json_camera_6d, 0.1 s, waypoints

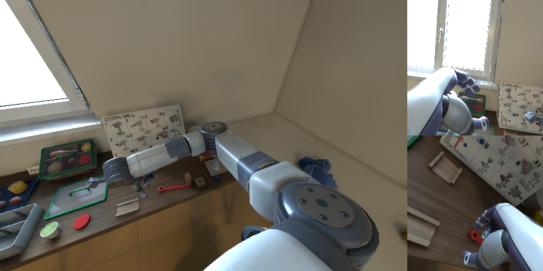R -245 230 584, 19 85 49, -18 -46 87, 28, tips 15 17 125, 15 77 125, 6 44 74, -10 41 66, -21 39 60. L -452 200 207, 22 -16 96, 67 74 -3, 48, tips 15 -15 124, 24 -78 125, 6 -79 126, -10 -40 66, -21 -39 59. Head -40 38. Camera 624, 0 -79 -61
{"right": {"position": [-0.245, 0.230, 0.584], "rotation": [-0.966, 0.250, -0.062, -0.175, -0.461, 0.870], "gripper": 0.028, "thumb": [0.015, 0.017, 0.125], "index": [0.015, 0.077, 0.125], "middle": [0.006, 0.044, 0.074], "ring": [-0.010, 0.041, 0.066], "little": [-0.021, 0.039, 0.060]}, "left": {"position": [-0.452, 0.200, 0.207], "rotation": [0.710, -0.650, -0.270, 0.667, 0.744, -0.035], "gripper": 0.048, "thumb": [0.015, -0.015, 0.124], "index": [0.024, -0.078, 0.125], "middle": [0.006, -0.079, 0.126], "ring": [-0.010, -0.040, 0.066], "little": [-0.021, -0.039, 0.059]}, "head": [-0.701, 0.658]}

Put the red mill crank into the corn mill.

{"right": {"position": [-0.222, 0.234, 0.626], "rotation": [-0.939, 0.342, 0.028, -0.181, -0.562, 0.807], "gripper": 0.027, "thumb": [0.015, 0.018, 0.125], "index": [0.015, 0.077, 0.125], "middle": [0.006, 0.044, 0.074], "ring": [-0.010, 0.041, 0.066], "little": [-0.021, 0.039, 0.059]}, "left": {"position": [-0.453, 0.200, 0.207], "rotation": [0.709, -0.654, -0.266, 0.671, 0.740, -0.030], "gripper": 0.049, "thumb": [0.016, -0.015, 0.124], "index": [0.024, -0.078, 0.125], "middle": [0.006, -0.079, 0.126], "ring": [-0.010, -0.040, 0.066], "little": [-0.021, -0.039, 0.059]}, "head": [-0.684, 0.659]}
